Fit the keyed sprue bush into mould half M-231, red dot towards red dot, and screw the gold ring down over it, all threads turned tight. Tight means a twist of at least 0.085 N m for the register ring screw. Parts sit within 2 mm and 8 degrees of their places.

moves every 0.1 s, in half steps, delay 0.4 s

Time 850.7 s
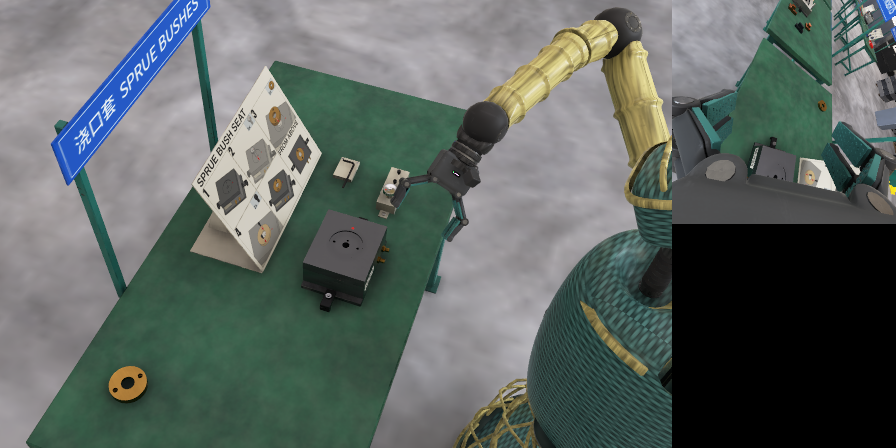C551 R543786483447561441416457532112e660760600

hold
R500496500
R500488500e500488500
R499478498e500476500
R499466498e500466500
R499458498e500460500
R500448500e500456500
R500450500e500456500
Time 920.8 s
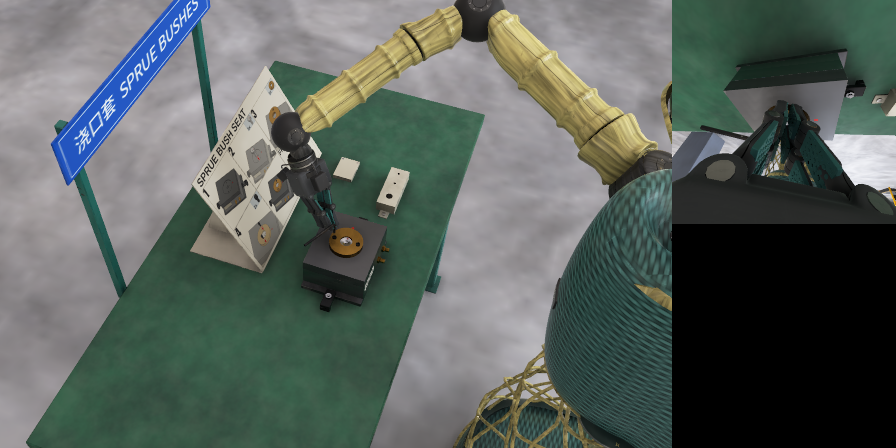C551 R497836522534587463573500569004e579744593

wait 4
R502508499
R499516498500498500500
R499516498
R499510498
R502506499500502500500
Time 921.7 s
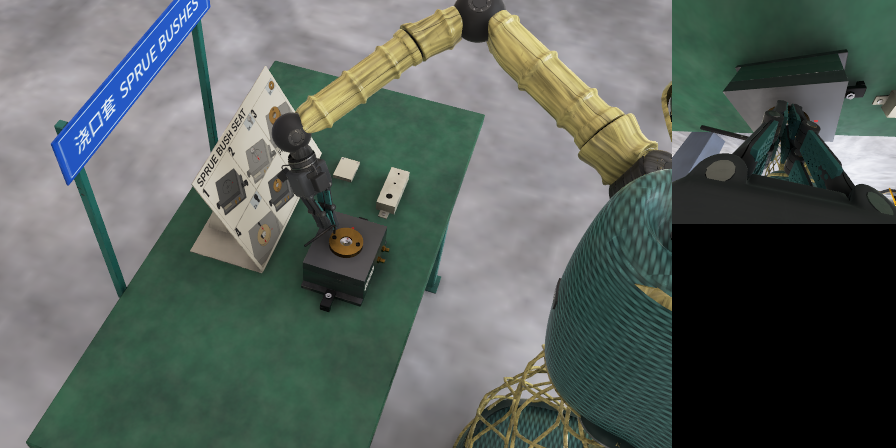C551 R497836522534587463573500568004e579745594

R503504501500504500500
R501504502500506500500
R501504502500510500500
R502502503500514500500
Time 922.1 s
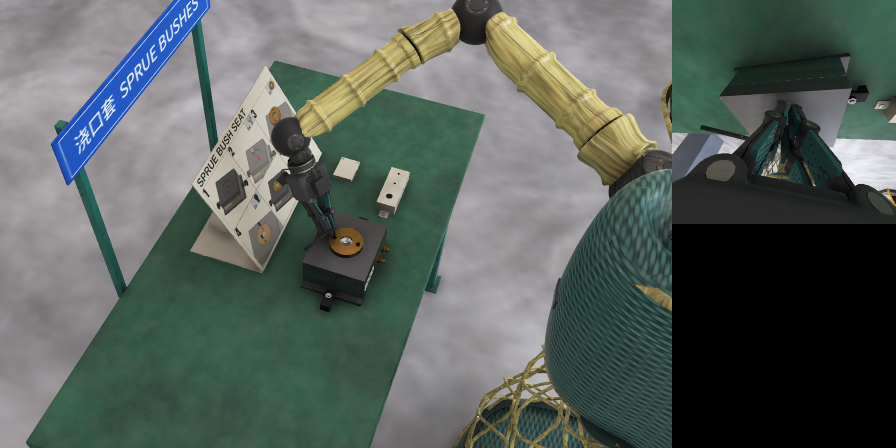C551 R497839522534587464572500569004e578746593

R504500503500518500500
R505500504500522500500e520500516
R505500504501526502500
R506500503503530501500
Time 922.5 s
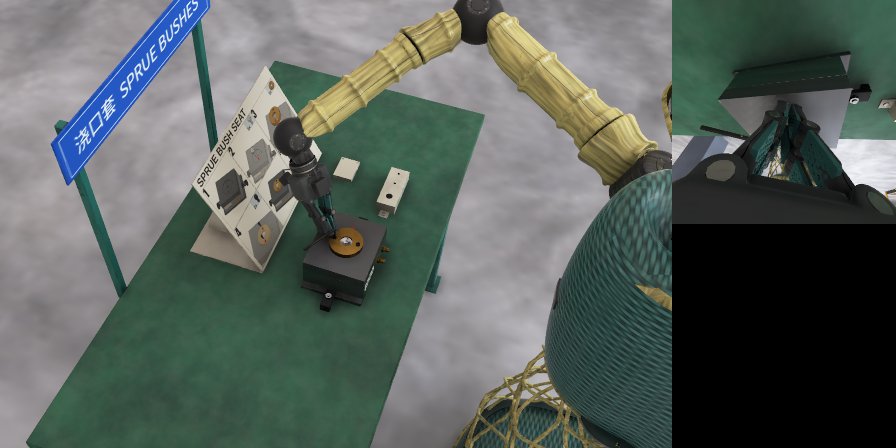C551 R498840522532586461577500564004e580746595

R506500503502534499500
R506502503499530498500e530500520
R506502503500524500500
R504502503500514500500
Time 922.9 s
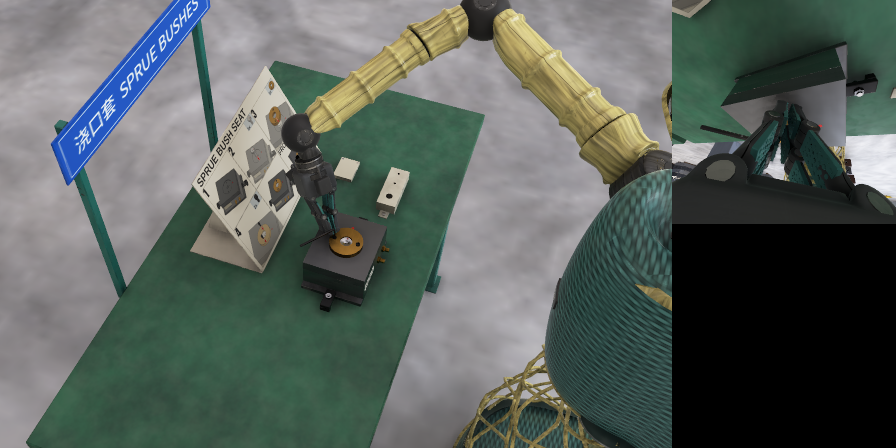C551 R499840523524587456587501550004e585745599

hold
hold
R499502498503500496500
R499500498503500494500
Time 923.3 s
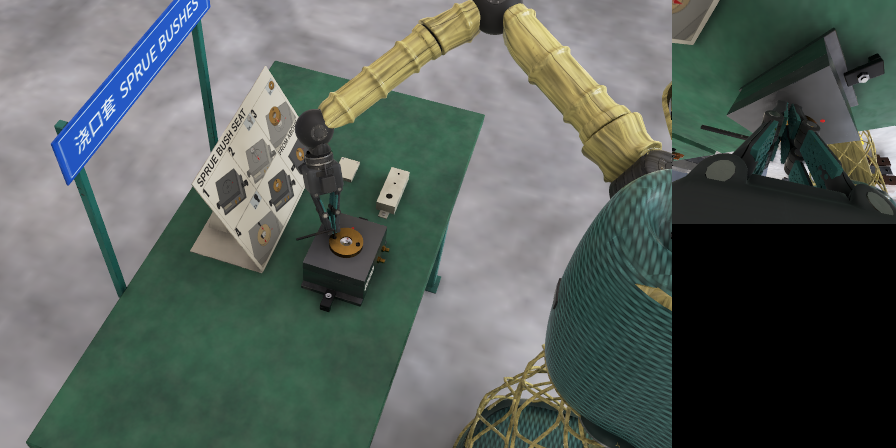C551 R500840524515586452595501531004e591744602

R499500498504500491500
R499500498506500490500
R499500498504500491500
R499502498502500492518
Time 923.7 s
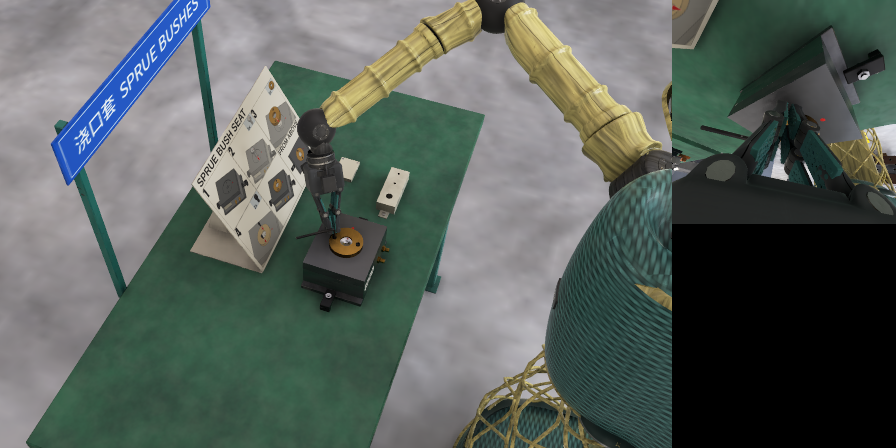C551 R500840524516586452595499530004e589744601

hold
hold
hold
hold
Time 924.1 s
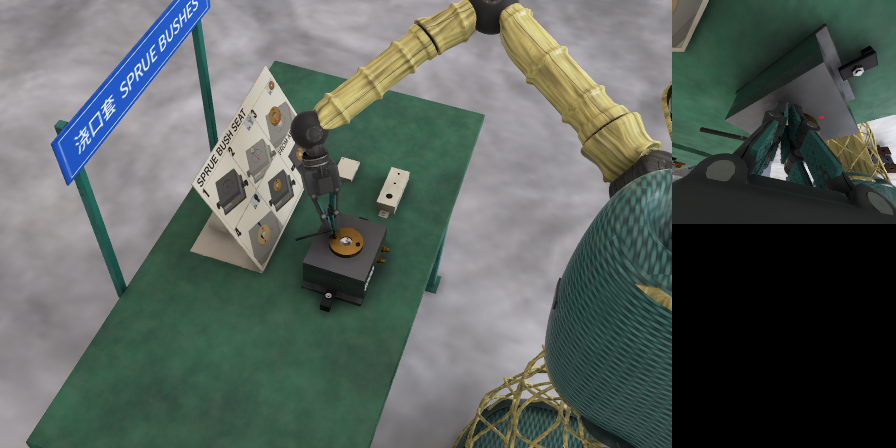C551 R500840524522586454595491530004e586743598

hold
R498488501
R497476502502502499500
R496462500509512495500
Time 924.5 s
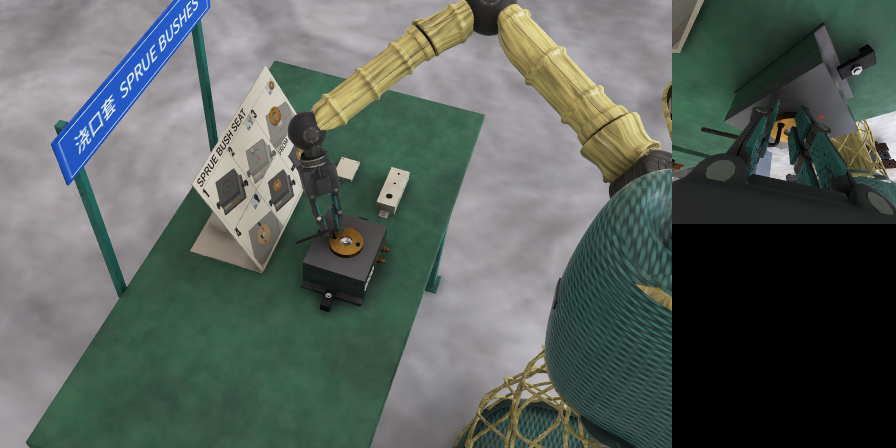C551 R500840524523586454595490530024e586743598

R496456497517526490500
R495462491527540487500e492438470
R495480487534550483500e483432457
R495490482537556484500e477426447
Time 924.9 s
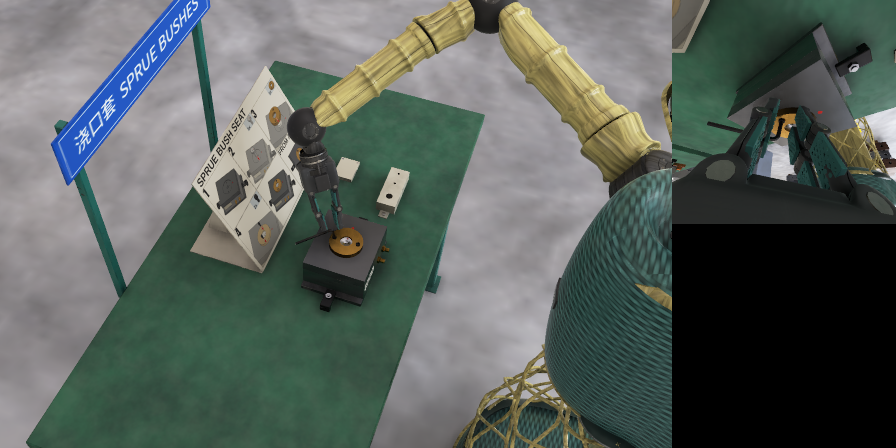C551 R499837524523586455595489528024e586742598

R495492482536558487500
R496492484535558489500
R496492484535560492500
R495492482534560495500
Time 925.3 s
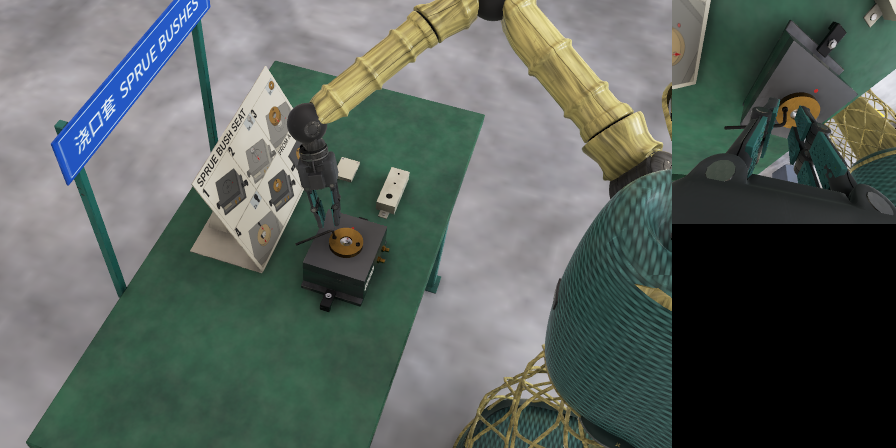C551 R498831522520593469596475486024e583725589

R496492484533560497500e478428416
R496494484532562500500e480430411
R497498486530560504500e478434404
R498510488525550504500e478452412
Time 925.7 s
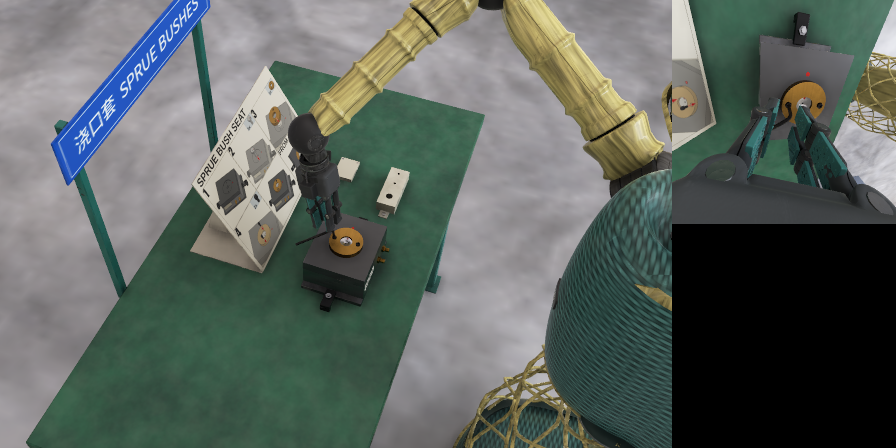C551 R497829518516598485577478440024e578708573

R501524490518538504495
R503532496511522503500
R503528501504506503492
R503522501500500500500
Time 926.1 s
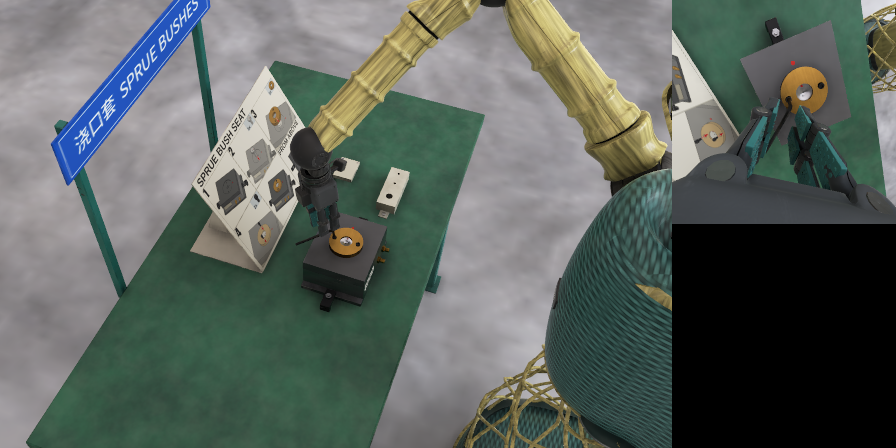C551 R496829515512599501544495410024e573695553

R503516501
R502510499
hold
hold
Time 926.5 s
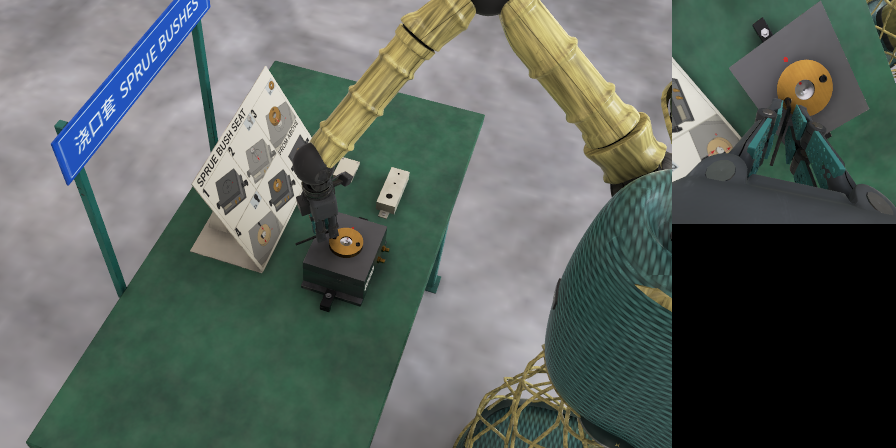C551 R497835515511599504535500406016e570694548

hold
R500498500500500500484
hold
hold
hold
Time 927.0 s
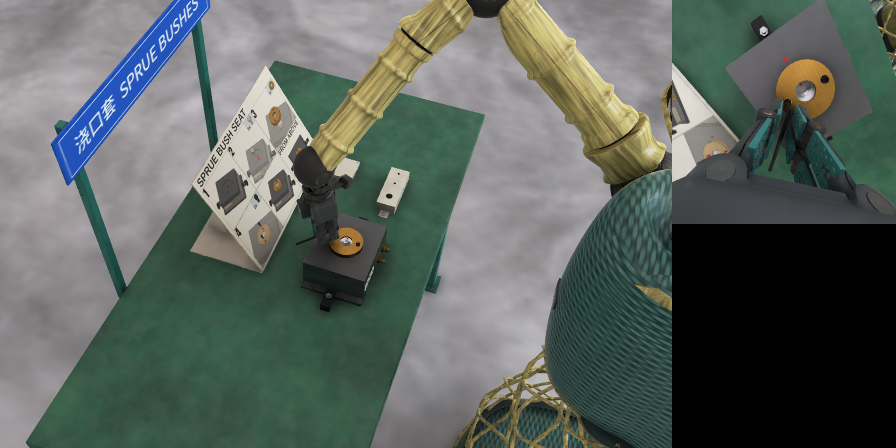C551 R497837515511599504535500407016e569695548

hold
hold
R503498501495500512500
R506496503492504523500
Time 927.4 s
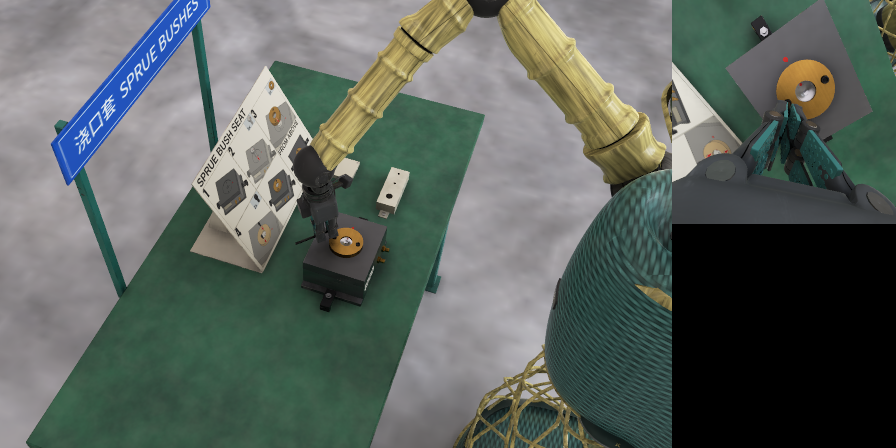C551 R497837515511599504535500407004e569695548

R504496507495526519500
R499498510498554505500e507480480
R498500513502584499500e495476455
R501500518502606499500
R505500518501616502500
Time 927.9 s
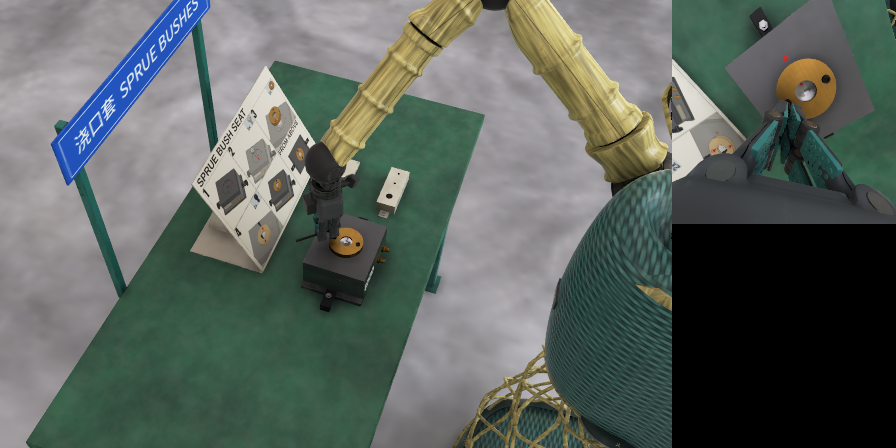C551 R498836515499600500528500404004e574691549

R510500517503618501500
R512500514503618498500
R516500512503618498500e491476411
R517500509503616498500
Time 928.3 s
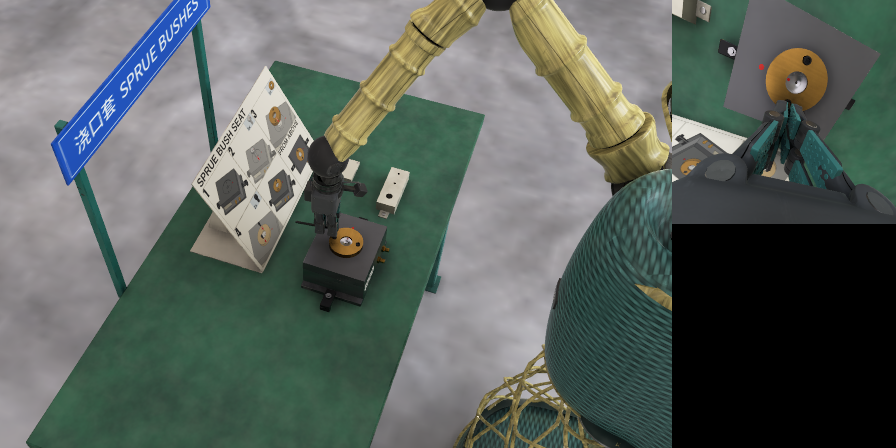C551 R498836519499600498456498410004e573686538

R518500504502612499500
R514500501502594499500
R511498499503570498500
R507494501502538499500
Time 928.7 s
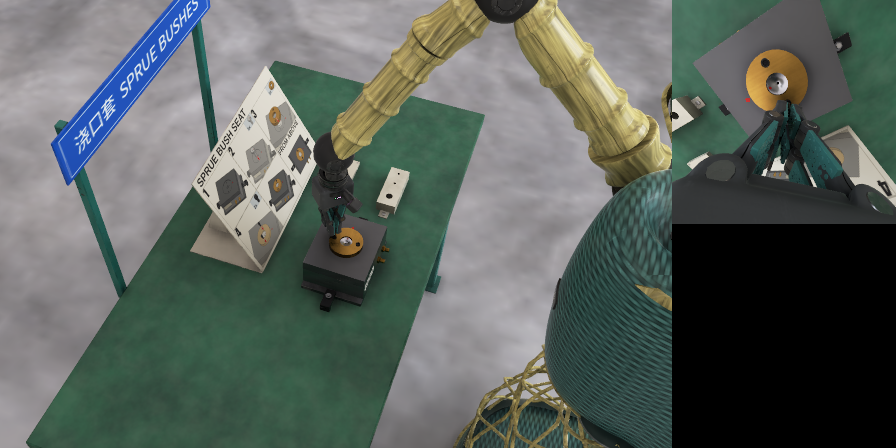C551 R501836521499600499402499479004e571680521

R503490501502512499500
R501488502
R500492500500494500500
R496496500500474500500e505500529
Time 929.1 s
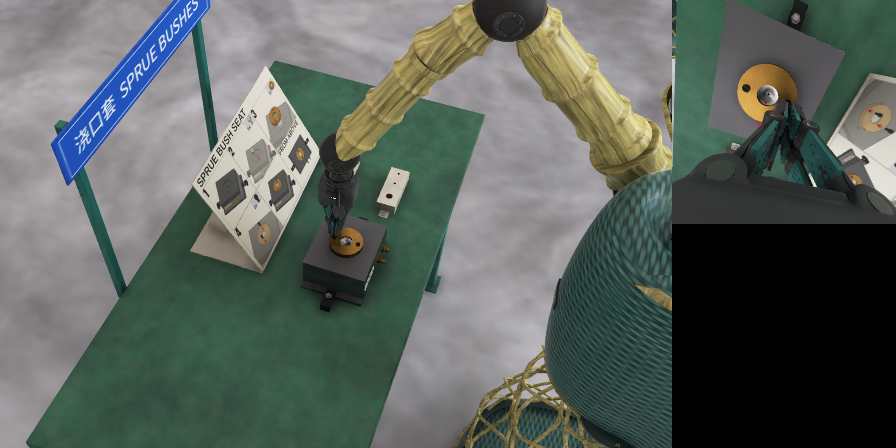C551 R503836521499600500405499530004e570679509

R492498502500448500500
R487500501499418498500
R483500498499396498500
R482500492500384500500
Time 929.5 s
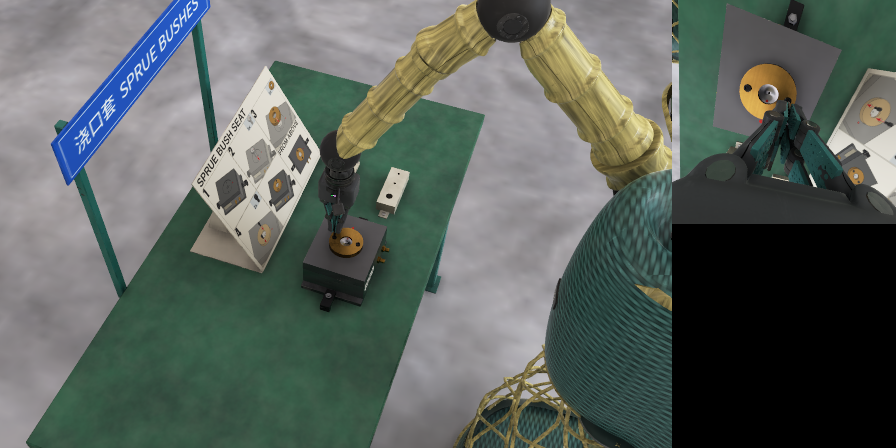C551 R503834521499600500403499525004e572678509

R484500488500382500500e507522586
R486500487500384500500
R490500487498384501500
R495500482498384501500
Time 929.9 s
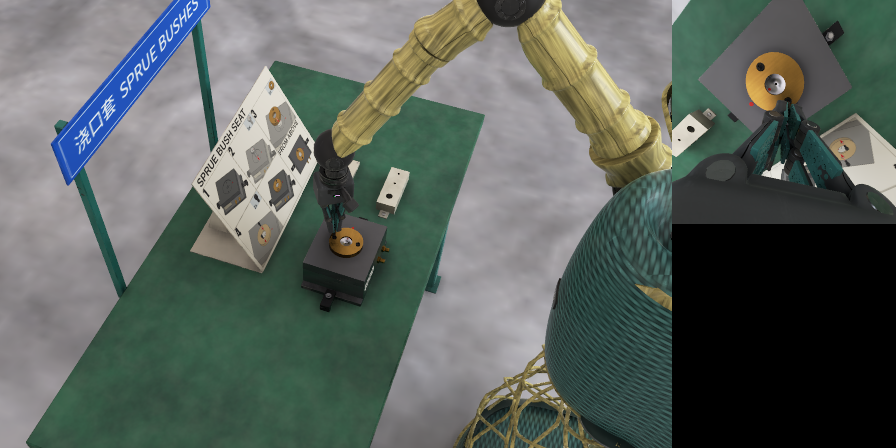C551 R500835521500600500412500453004e573680524

R498498480500384500500e506534577
R503500480500384500500e505540575
R504500482500384500500e508542571
R509502483500382500500e509544569
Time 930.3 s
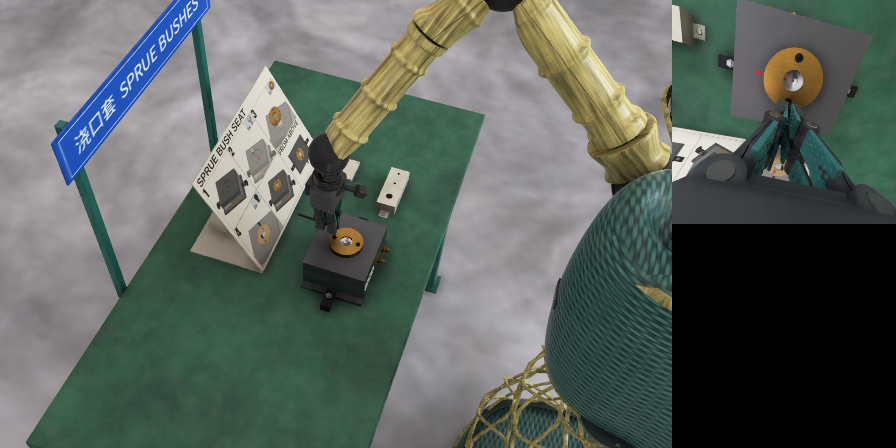C551 R497834518499600500480499402004e574686542

R513500486500382500500e509542566
R515500487500384500500e511542565
R517500490500384500500e514544561
R519500496499386498500e515542556
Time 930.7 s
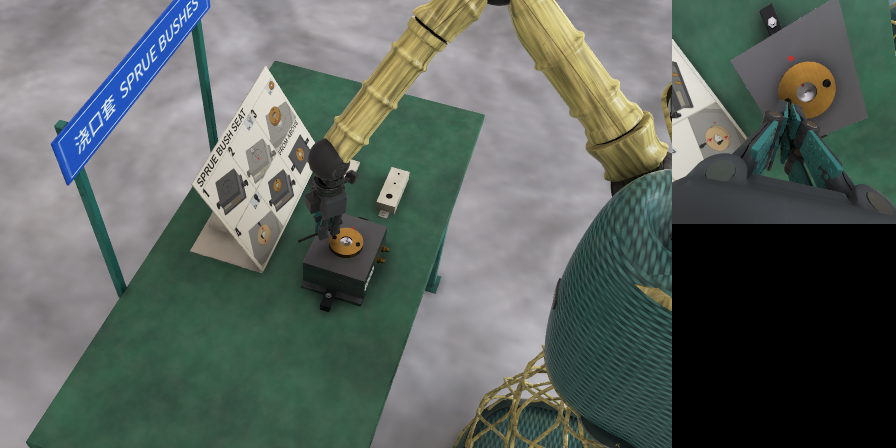C551 R498834514500600500564500423004e576695557

R519500501499388498500e514542554
R516500505500390500500e515540551
R516500507500392500500e517538546
R514500508500396500500e517538543
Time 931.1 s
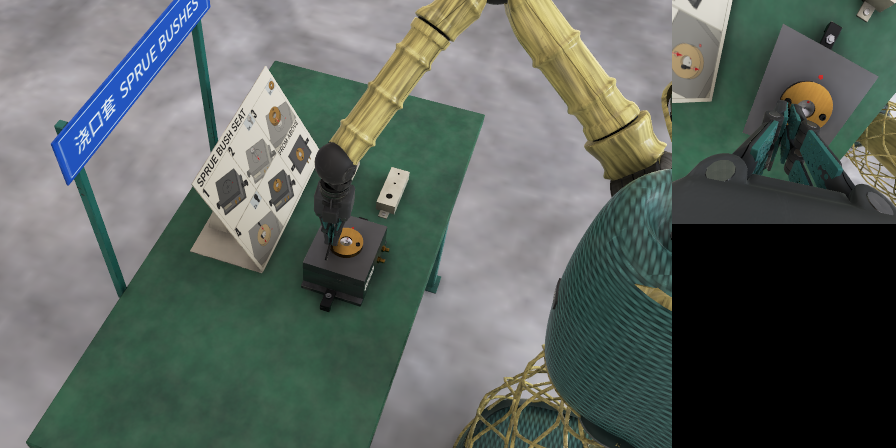C551 R502834512500600500600500500004e579704570

R510500510500398500500e515538540
R508500514500398500500e515536535
R506500515499398498500e514534533
R503500514500402500500e512532530
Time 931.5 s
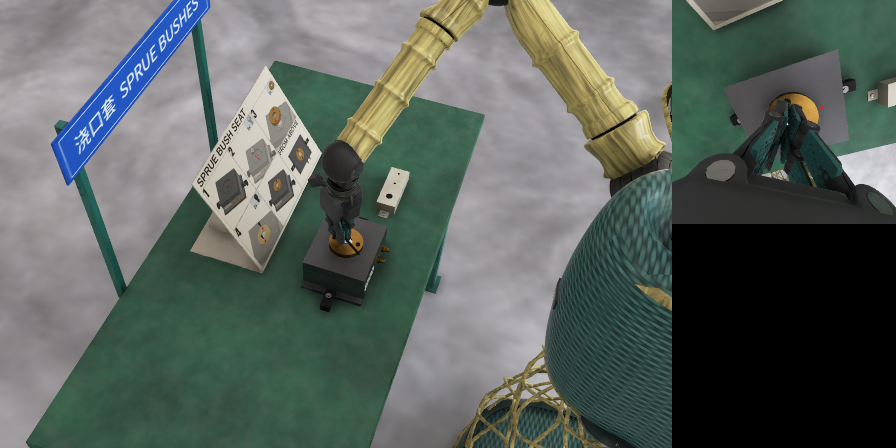C551 R506834514499600500568500573004e583712581

R500500512500418500500e508526523
R499502507500438500500e505518513
R497502504502466499500
R498502501
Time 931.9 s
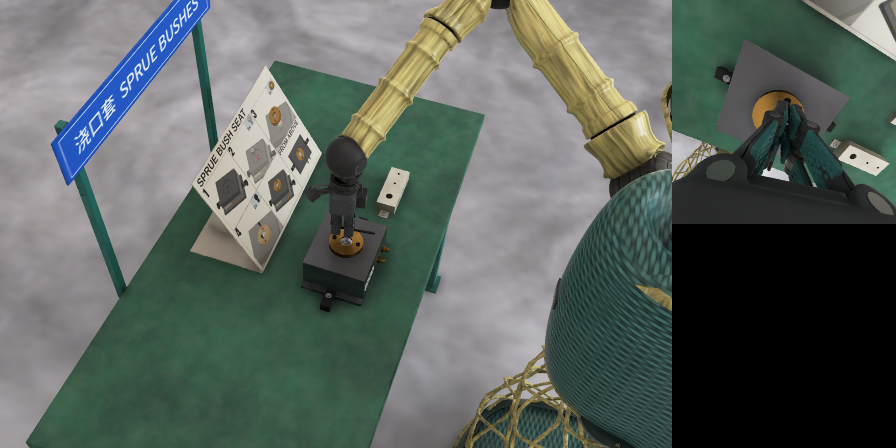C551 R507834517500600500499500600004e586720588

R499504498500500500500
R502506499500502500500
R502506499500508500500
R501504497500510500500
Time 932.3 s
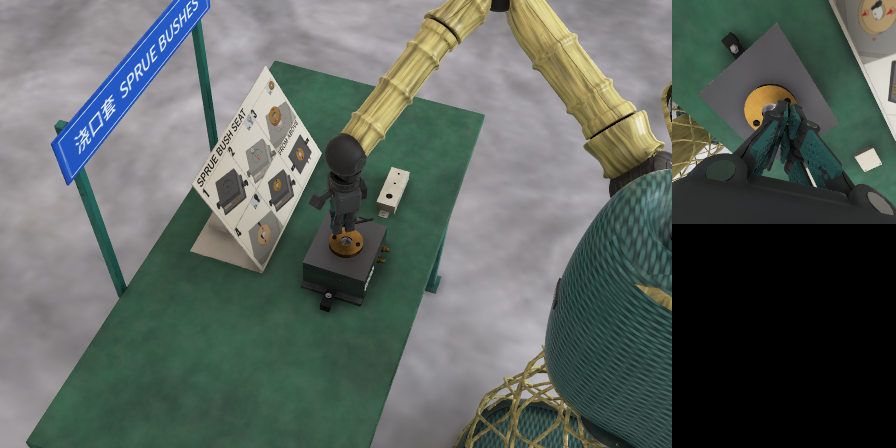C551 R506835519500600500470500596004e586722590

R500504500500506500500
R500504500
hold
hold
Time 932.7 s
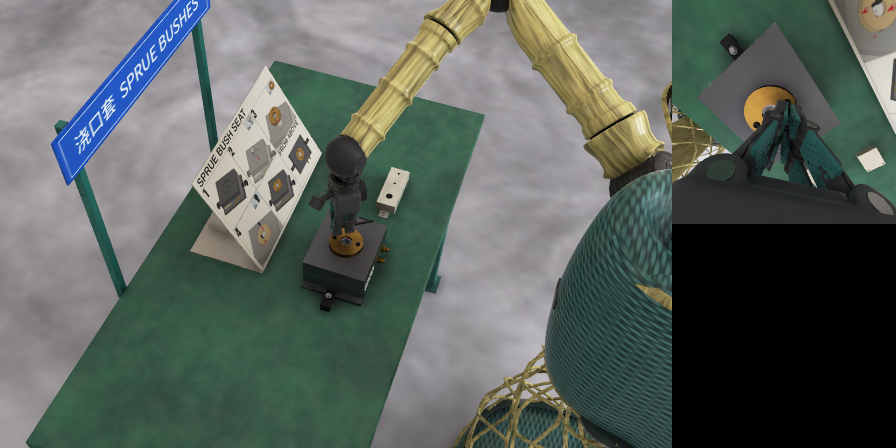C551 R507836518500600500475500597004e586722589

R502500495502534499500e497494495
R501500490500568500500
R499500487500586500500e489474476
R497500486500596500500e485470469
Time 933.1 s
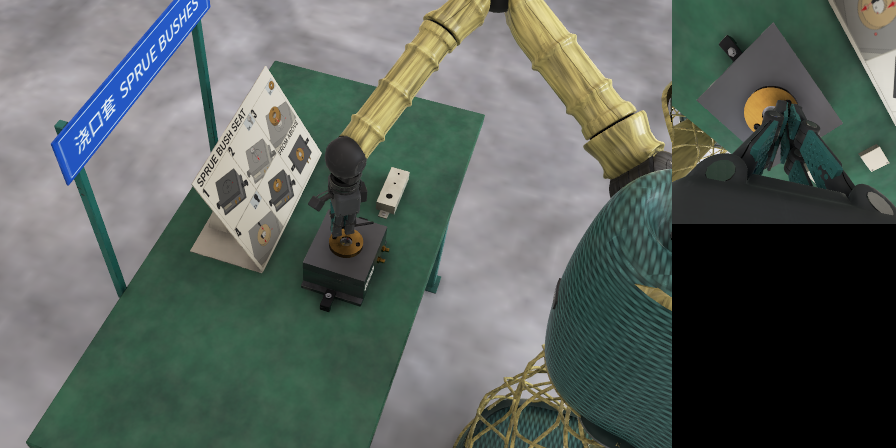C551 R507836518500600500475500597004e586722589

R494500485502602499500e483468466
R489500485502602499500e482468464
R489500488501604502500e485462460
R485500490501606502500e484464459
